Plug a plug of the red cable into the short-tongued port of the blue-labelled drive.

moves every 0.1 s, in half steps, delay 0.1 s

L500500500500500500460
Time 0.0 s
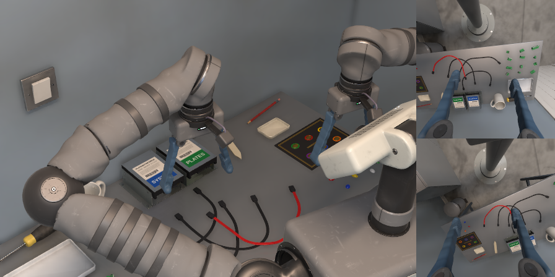C538 R579726527500600500410500456124e651684562 L501725503500600500411500455124e444682446

L503508505500500500460
L507520516500500500460
L517540535502498501500
L525562555502496501460
L532582568504494501460
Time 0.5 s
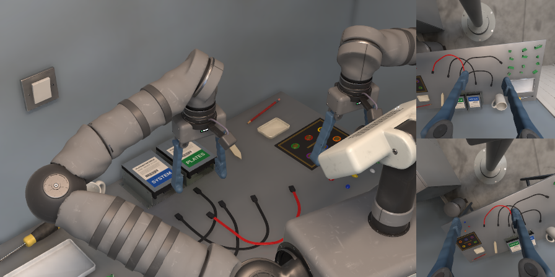C538 R579726527500600500410500456124e651684562 L502729507500600500411500455084e444683449

L534594578504492501460
L536600579506490502469
L534600581507488504500
L531602581507486504500
L530604580510486503500
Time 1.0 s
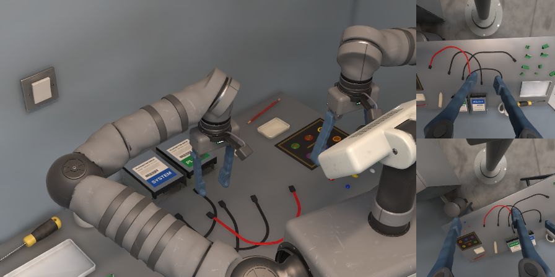C538 R579726527500600500410500456124e651684562 L509750524497600503414499448042e448692466

L528606578510484503500
L524606577510482506500
L520608576510482506500e534568559
L517610574510480506500
L510610569510482506500
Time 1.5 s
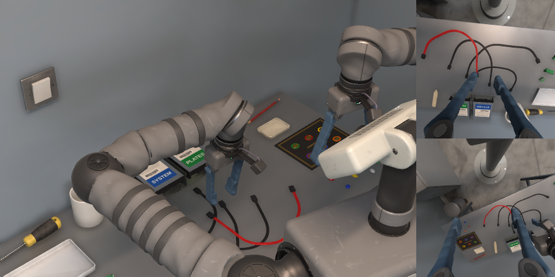C538 R579726527500600500410500456124e651684562 L515773541493599508422499438042e455704481

L504606561510482506500
L497594550509486505500
L492578538507488504500
L491558526506492502500
L492542516
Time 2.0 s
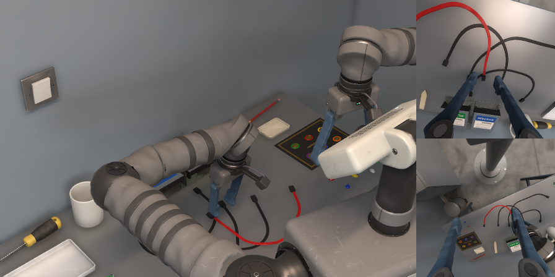C538 R579726527500600500410500456124e651684562 L515793553488599512429500429042e461717489

L494526510
L496512505502500501500
hold
hold
hold
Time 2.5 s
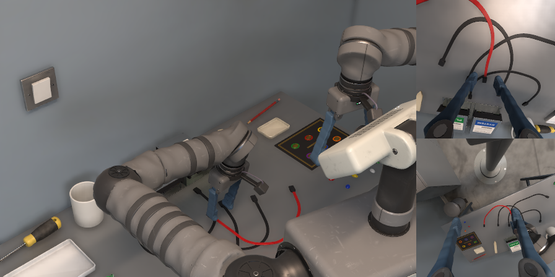C538 R579726527500600500410500456124e651684562 L514798554487598513430500428042e462720490

L496504505500500500482
L491508508
L487520513500496500500
L486528514500494500500
L487534513
L491534511
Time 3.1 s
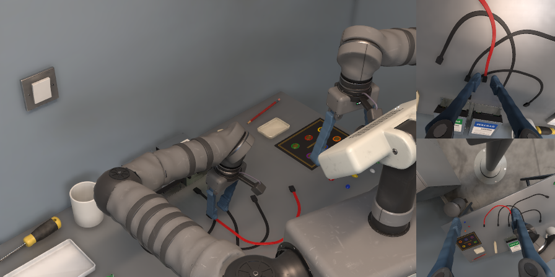C538 R579726527500600500410500456124e651684562 L512801556487598512431500427024e462722490

L495532506
L499526502e501524498
L500518500
L500512500
hold
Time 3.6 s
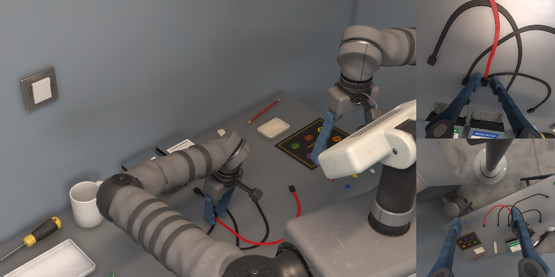C538 R579726527500600500410500456124e651684562 L511807557487598512432500427024e463727490

L500504500500498500500
hold
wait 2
L500504500500500500476
hold
hold
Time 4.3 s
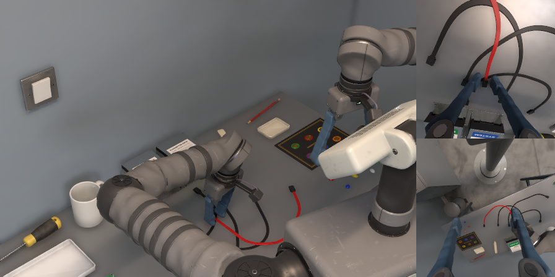C538 R579726527500600500410500456124e651684562 L511807557486598512433500426024e463727490

hold
L500504500
hold
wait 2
L497488500
L492470504500502500500
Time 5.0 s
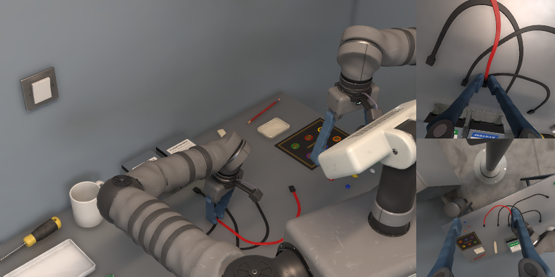C538 R579726527500600500410500456124e651684562 L511808557486598512433500426010e463727490

L468452513500506500500
L443446525500512500500
L425460537500516500500
L423480542500516500500
L433494543500512500500
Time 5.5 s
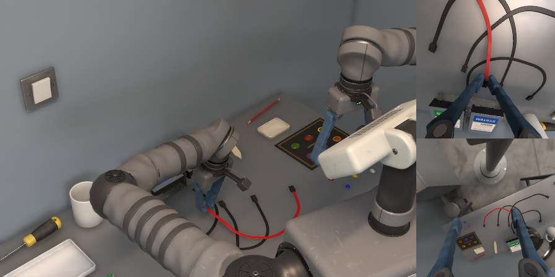C538 R579726527500600500410500456124e651684562 L502799561487598513428500430010e460721488

L445502540502508501500
L463502532
L476502522502502501500
hold
hold
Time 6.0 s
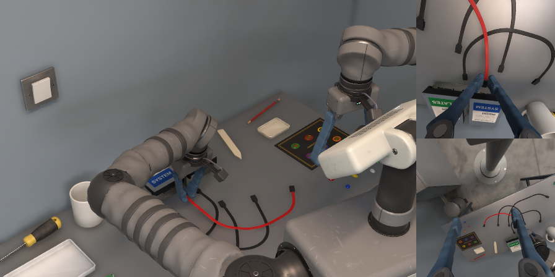C538 R579726527500600500410500456124e651684562 L491799569488598514424500435010e460721487

L499500502
hold
hold
hold
hold
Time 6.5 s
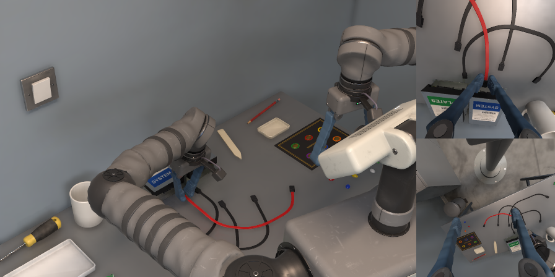C538 R579726527500600500410500456124e651684562 L491799569488598514424500435010e460721487

L495500506
L491502511
L487502515
L487502515
L488500514
L492500509
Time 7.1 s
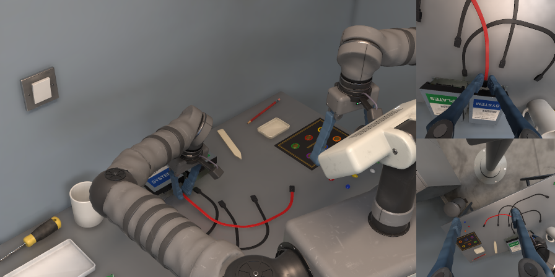C538 R579726527500600500410500456124e651684562 L489799571488598514424500435010e460721488

L494500508
L494500508
L492500509
L491500511
L487502513
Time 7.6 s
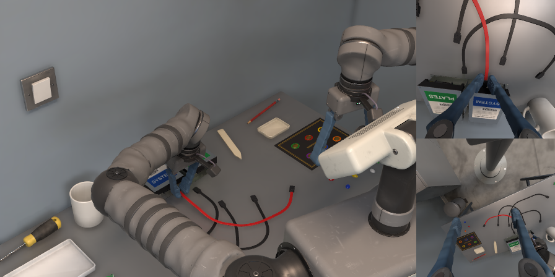C538 R579726527500600500410500456124e651684562 L487799573488598513424500435010e461721489

L484502516
L484502516
L484502516
hold
hold
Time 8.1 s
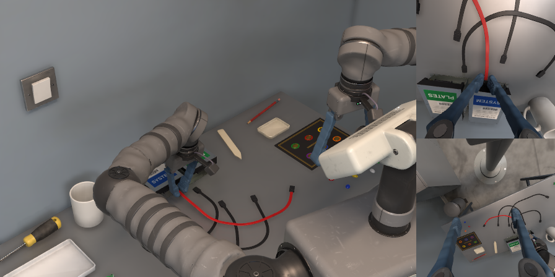C538 R579726527500600500410500456124e651684562 L487799574489599513424500435010e462721490

hold
L492502506
L497502503
L500500500
L503500500
hold
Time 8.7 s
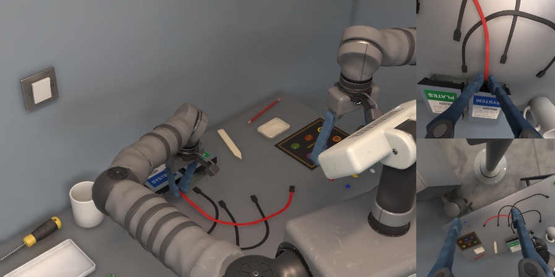C538 R579726527500600500410500456124e651684562 L487799574488598514424500435010e461721489

L504500498
hold
hold
L504500498498502499530
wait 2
L504500498501500498500
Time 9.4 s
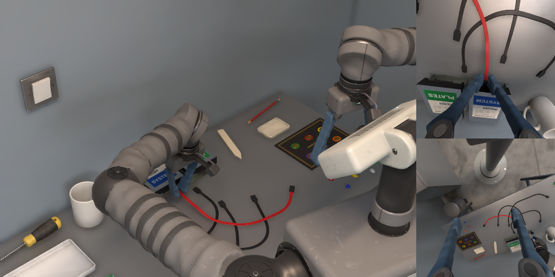C538 R579726527500600500410500456124e651684562 L487799574488598514424499435010e461721489

hold
hold
L500498500
L504490495
L508476491
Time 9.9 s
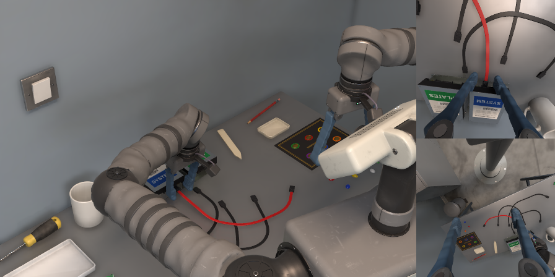C538 R579726527500600500410500456124e651684562 L487799573488598514424500435040e461721489

L515454482e491478492
L520434475e489466488
L522422474e489458488
L520422475
L518432478
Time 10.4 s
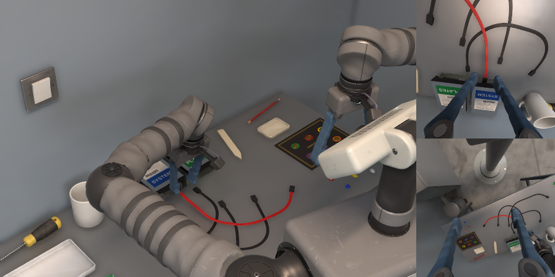C538 R579726527500600500410500456124e651684562 L490789570488598515424500435040e459715487

L514446483
L510462488
L506474492
L504486495
hold
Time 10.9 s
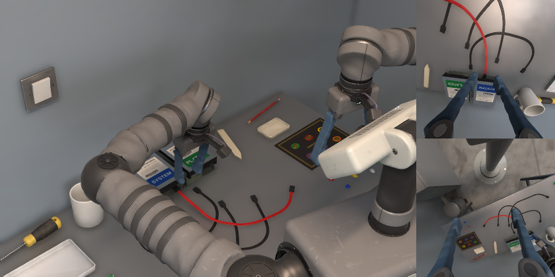C538 R579726527500600500410500456124e651684562 L493777566488598514424500435040e458708485

hold
hold
hold
hold
hold
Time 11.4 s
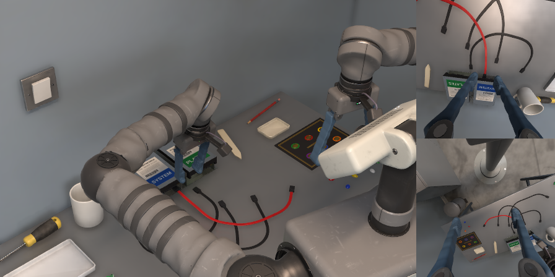C538 R579726527500600500410500456124e651684562 L494777566488598514424500435040e458708485

hold
hold
hold
hold
hold
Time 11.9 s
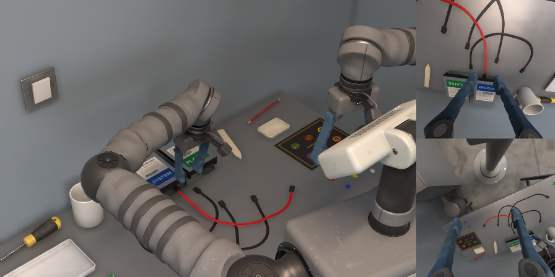C538 R579726527500600500410500456124e651684562 L494777566488598514424500435040e458708485

done
